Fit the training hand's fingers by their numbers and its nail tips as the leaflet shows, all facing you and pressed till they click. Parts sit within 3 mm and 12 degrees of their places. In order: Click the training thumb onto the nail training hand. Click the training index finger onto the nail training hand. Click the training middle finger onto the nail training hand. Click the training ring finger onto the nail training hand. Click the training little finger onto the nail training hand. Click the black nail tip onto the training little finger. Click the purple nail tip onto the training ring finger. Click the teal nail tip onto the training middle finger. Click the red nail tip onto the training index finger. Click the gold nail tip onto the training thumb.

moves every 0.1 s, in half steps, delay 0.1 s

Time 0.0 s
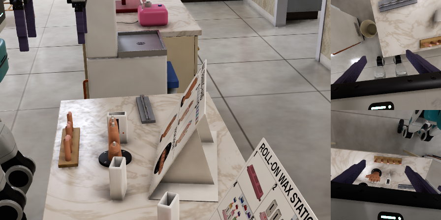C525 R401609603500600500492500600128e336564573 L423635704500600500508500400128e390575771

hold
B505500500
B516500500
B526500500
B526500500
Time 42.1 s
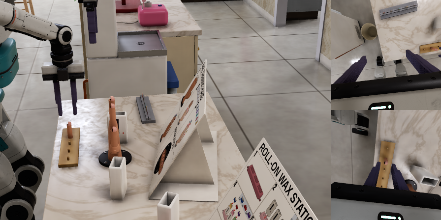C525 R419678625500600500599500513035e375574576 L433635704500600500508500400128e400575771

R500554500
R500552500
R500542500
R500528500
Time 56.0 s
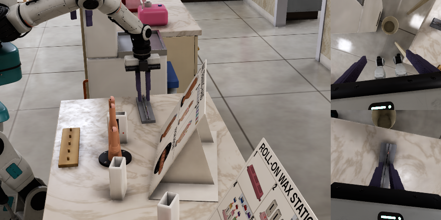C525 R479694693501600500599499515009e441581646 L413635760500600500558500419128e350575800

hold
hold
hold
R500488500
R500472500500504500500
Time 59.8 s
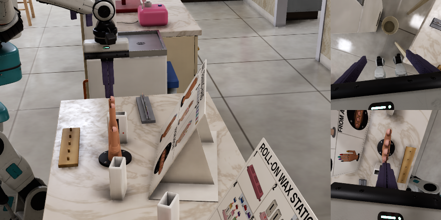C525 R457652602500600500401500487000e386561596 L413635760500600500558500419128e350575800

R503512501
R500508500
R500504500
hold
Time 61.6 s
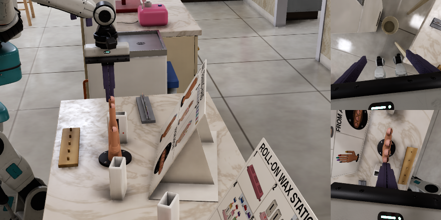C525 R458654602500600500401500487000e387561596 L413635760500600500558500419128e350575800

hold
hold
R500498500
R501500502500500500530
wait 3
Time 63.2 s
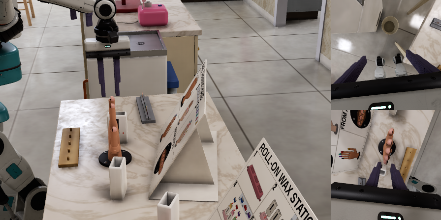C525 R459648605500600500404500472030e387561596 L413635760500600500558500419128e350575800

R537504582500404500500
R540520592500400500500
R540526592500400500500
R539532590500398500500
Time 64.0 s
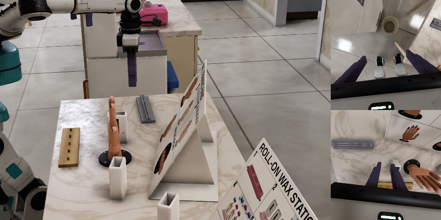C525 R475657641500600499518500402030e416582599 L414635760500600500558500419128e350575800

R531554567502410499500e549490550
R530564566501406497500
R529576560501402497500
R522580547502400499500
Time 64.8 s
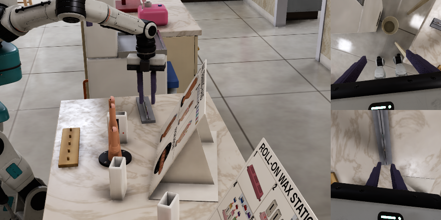C525 R484685661500600500600500502030e433586617 L413635760500600500558500419128e350575800

R501510502
hold
R500500500500500500500
hold
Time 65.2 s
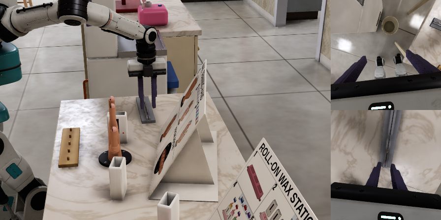C525 R484687661500600500599500515030e433587617 L413635760500600500558500419128e350575800

hold
R500518500
R499534498
R499532498
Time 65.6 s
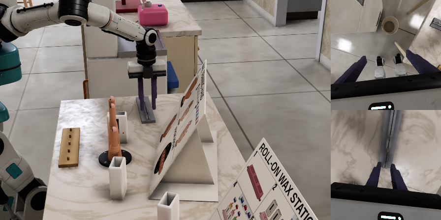C525 R484691661500600500599500515030e434588618 L413635760500600500558500419128e350575800

R500520500
hold
hold
R500500500500500500470
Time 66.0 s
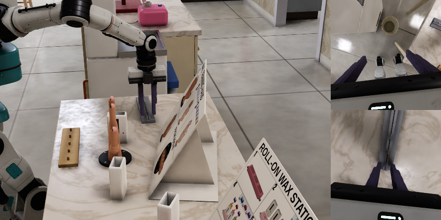C525 R484694661500600500599500515030e435588619 L413635760500600500558500419128e350575800

hold
hold
hold
hold
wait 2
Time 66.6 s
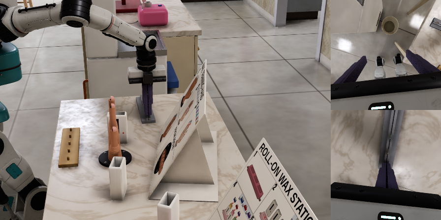C525 R484694661500600500599500515001e435588619 L413635760500600500558500419128e350575800

hold
R500488500
R500472500500506500500
R499450498500538500500
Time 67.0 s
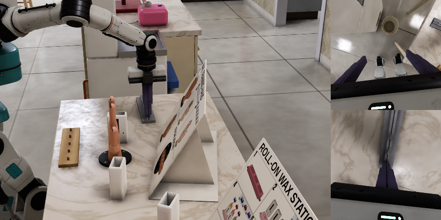C525 R484693661500600500599500515000e434588618 L414635760500600500558500419128e350575800

R497432495500574500500
R494416485500590500500e473474472
R489404476500592500500
R484404463500592500500
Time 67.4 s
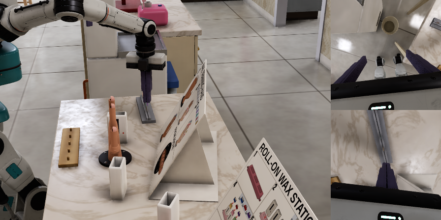C525 R483676659501600500592500461000e428582612 L413635760500600500558500419128e350575800

R479410450501592502500
R475418436499594503500
R472426429499594503500
R468434422498592501500e441480460
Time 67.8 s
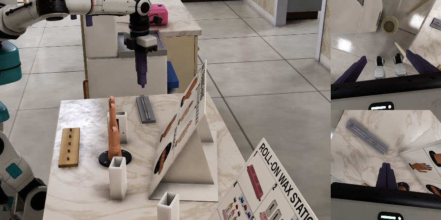C525 R478656648501600501545501411000e417580600 L413635760500600500558500419128e350575800

R464442415498592501500e434466468
R462452409497592502500e430456477
R462460404497592504500e430452486
R461466402499592503500
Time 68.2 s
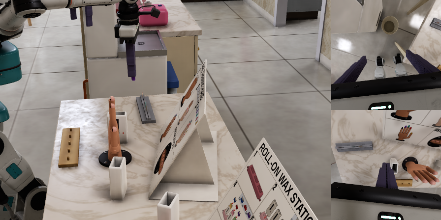C525 R471644629501600501477501403000e401571594 L413635760500600500558500419128e350575800

R460472401498592501500
R461480398498592501500
R463488401498592501500
R468500419499592503500
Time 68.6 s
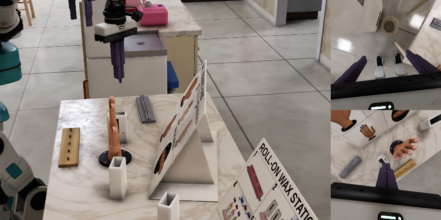C525 R462639608501600501419501441000e387564594 L413635760500600500558500419128e350575800

R476510440498586501500
R486520467498552501500
R494522490498518501500
R500514500
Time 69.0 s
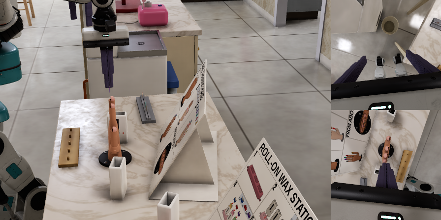C525 R458642597501600501401501487000e384561595 L413635760500600500558500419128e350575800

hold
hold
hold
R502508499
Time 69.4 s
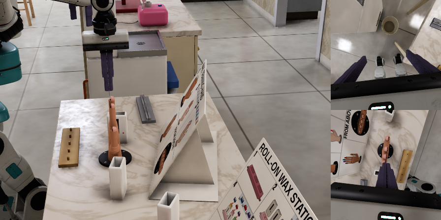C525 R458643597500600500401500487000e384561595 L413635760500600500558500419128e350575800

R502514499
R503514501
R504512500
R503512501
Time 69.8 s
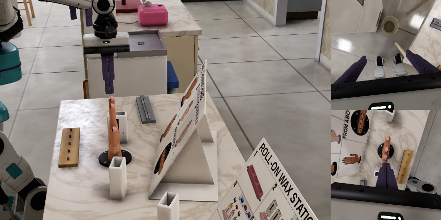C525 R458646597500600500401500487000e385562595 L413635760500600500558500419128e350575800

R500514500
hold
hold
hold
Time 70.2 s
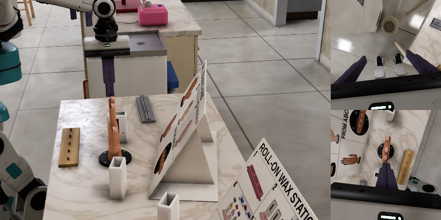C525 R458648597500600500401500487000e385562594 L413635760500600500558500419128e350575800

R500506500
R500510500
R500514500
R500518500
R500522500
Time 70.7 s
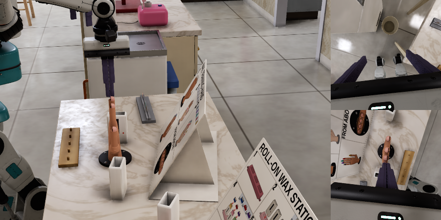C525 R458648597501600499401501487000e385562594 L413635760500600500558500419128e350575800

R500524500
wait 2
R500514500
R500506500
R500500500
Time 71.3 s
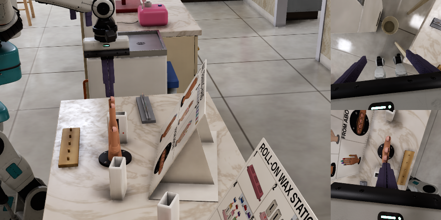C525 R458648597501600499401501487000e385562594 L413635760500600500558500419128e350575800

R500496500
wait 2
R500498500
R500500500500500500530
hold
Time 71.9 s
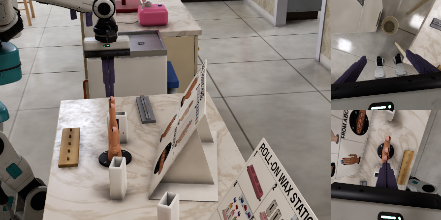C525 R458648597500600500401500487000e385562594 L413635760500600500558500419128e350575800

hold
hold
hold
hold
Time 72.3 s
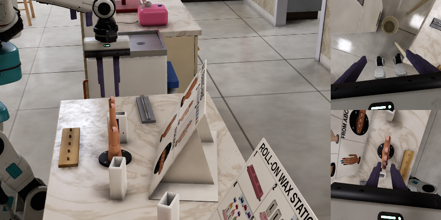C525 R458648597500600500401500487030e385562594 L413635760500600500558500419128e350575800

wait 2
R500486500
R501472506500494500500
R509476532500462500500
R515492560500428500500e515522489
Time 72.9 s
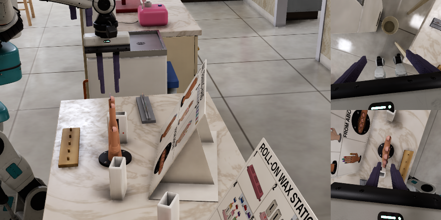C525 R459644600500600500403500475030e385562595 L413635760500600500558500419128e350575800

R522510584500414500500
R525522598500414500500
R526528603500414500500
R527530602502412499500
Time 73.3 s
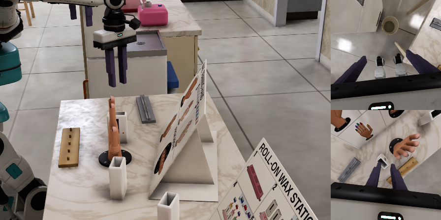C525 R463647617500600499432500426030e392566593 L413635760500600500558500419128e350575800

R526532600502412499500
R525534598500414500500
R524534592500422500500
R522534584502428499500
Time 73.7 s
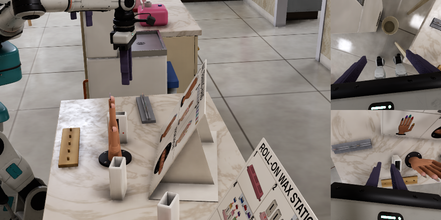C525 R469655641500600499499499400030e411579596 L413635760500600500558500419128e350575800

R521534578502432499500
R521534573502434499500e545482548
R522534575503432501500e543466561
R524540583502426499500e549478567
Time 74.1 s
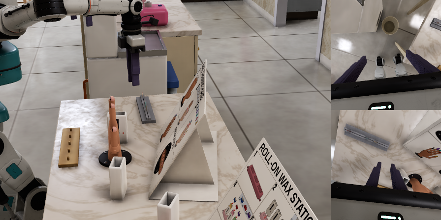C525 R474662658500600499550499413030e422578607 L413635760500600500558500419128e350575800

R524552588502418499500
R524560588502414499500
R522566584503412498500
R518566568503412498500
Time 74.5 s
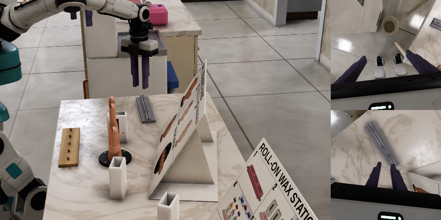C525 R478675676500600499592500461030e434578624 L413635760500600500558500419128e350575800

R513564548502416499500
R508550527502432499500
R504534511502450499500
R502518503502474499500
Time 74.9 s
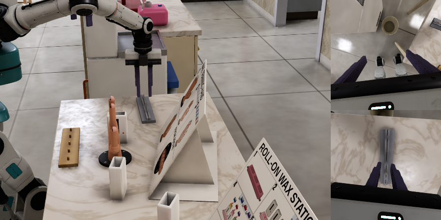C525 R480687683500600499599500512030e439584632 L414635760500600500558500419128e350575800

R503506501502492499500
hold
hold
R501516502
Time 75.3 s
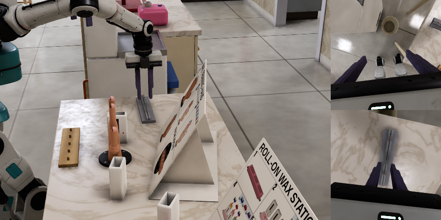C525 R480687683500600500599500516030e439584631 L413635760500600500558500419128e350575800

R501532502
R501530502
R501520502
hold
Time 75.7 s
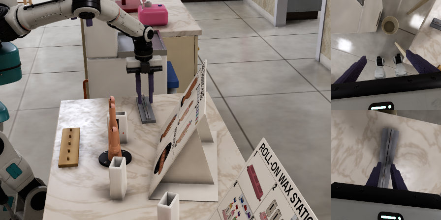C525 R481693684500600500599500515030e440586633 L414635760500600500558500419128e350575800

R500502500
R500500500500500500470
hold
hold
hold
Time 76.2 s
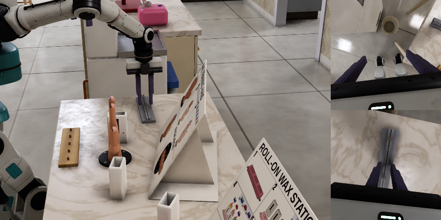C525 R480693684500600500599500515011e441586634 L413635760500600500558500419128e350575800

hold
hold
hold
hold
R500488500
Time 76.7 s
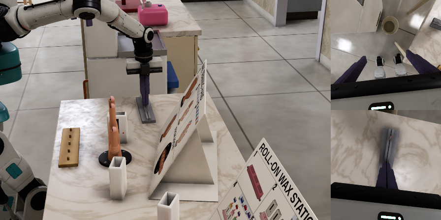C525 R480693684500600500599500515000e441586634 L413635760500600500558500419128e350575800

R502474499500504500500
R499454494500530500500
R497438486500560500500e480472472
R493426467500572500500e470470455
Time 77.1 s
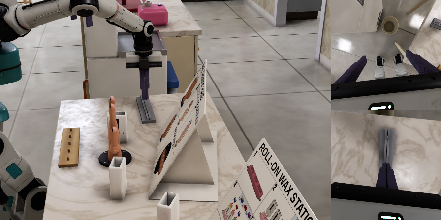C525 R480684682500600500600500492000e438582630 L413635760500600500558500419128e350575800

R488422450500574500500e462472441
R484424435500576500500
R481432426498576501500
R480440419499574503500
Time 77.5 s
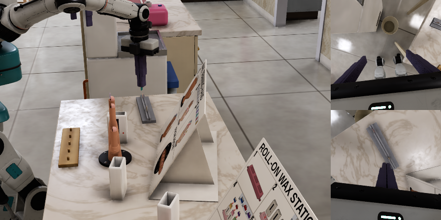C525 R477667669501600501580499440000e428577615 L413635760500600500558500419128e350575800

R481444417499574503500
R480448415498572501500
R480452415498572501500
R478456412498572501500e445496455
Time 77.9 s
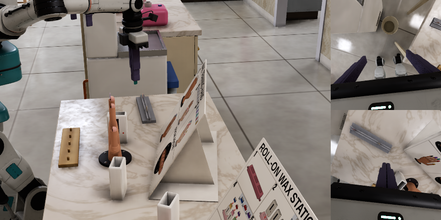C525 R473656651501600501536501407000e417581600 L413635760500600500558500419128e350575800

R479458409497574502500e440472467
R477458405497574502500e436460476
R476462404499574503500e434456484
R477464403499576503500e438456491
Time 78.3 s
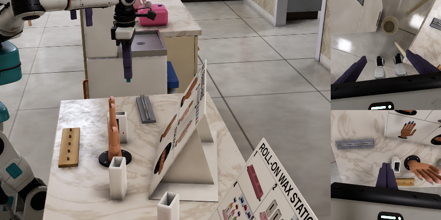C525 R468647631501600501481501402000e402574594 L413635760500600500558500419128e350575800

R477464403498576501500e442460496
R477468403498574501500
R477472403498574501500
R477476403498574501500
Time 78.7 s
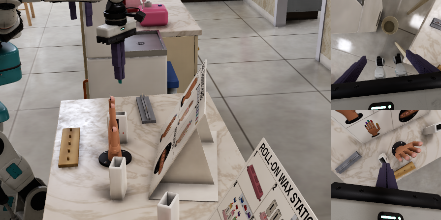C525 R463640610501600501430501428000e390567593 L413635760500600500558500419128e350575800

R477482405498572501500
R479492418498572501500
R484504435498570501500
R492514461498550501500
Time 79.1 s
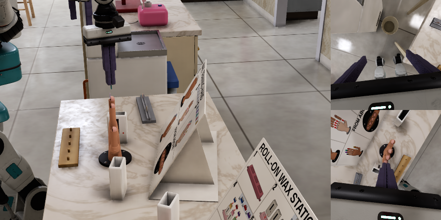C525 R459638592501600501403501476000e384563594 L413635760500600500558500419128e350575800

R498518485498524501500
R499514498
hold
R500500500500500500500
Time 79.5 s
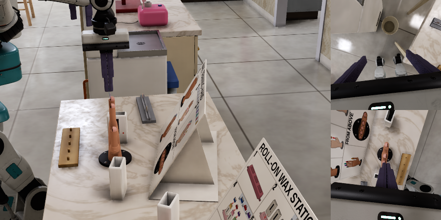C525 R458641590500600500401500487000e384562594 L413635760500600500558500419128e350575800

hold
hold
R500506500
R503512501
R503514501
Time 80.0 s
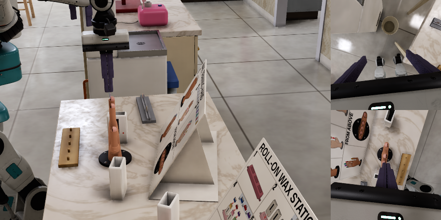C525 R459642590500600500401500487000e384563594 L413635760500600500558500419128e350575800

R504512500
R503512501
R502514499
R500510500
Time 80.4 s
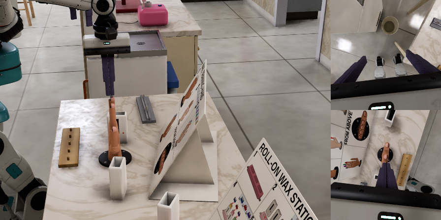C525 R459645590500600500401500487000e385564593 L413635760500600500558500419128e350575800

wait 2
R501506502
R501510502
R498514501
R498518501
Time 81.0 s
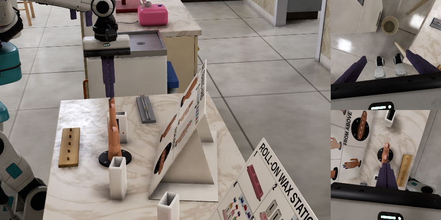C525 R459645590501600500401501487000e385564593 L413635760500600500558500419128e350575800

R498522501
R499524503
R499524503
hold
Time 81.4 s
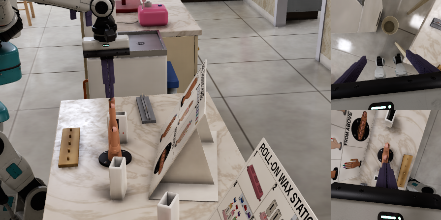C525 R459645590502600499401502487000e385564593 L413635760500600500558500419128e350575800

hold
R501514502
R500506500
R498500501
R499496503
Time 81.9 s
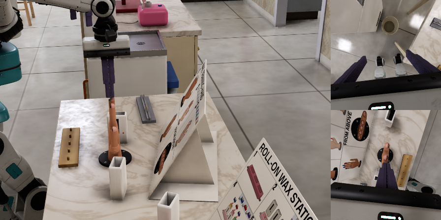C525 R459645590501600500401501487000e385564593 L413635760500600500558500419128e350575800

hold
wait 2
R500498500
R500500500500500500530
hold
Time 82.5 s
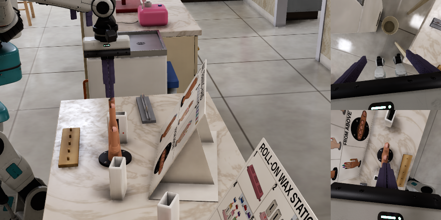C525 R459645590500600500401500487000e385564593 L413635760500600500558500419128e350575800

hold
hold
hold
hold
R500500500
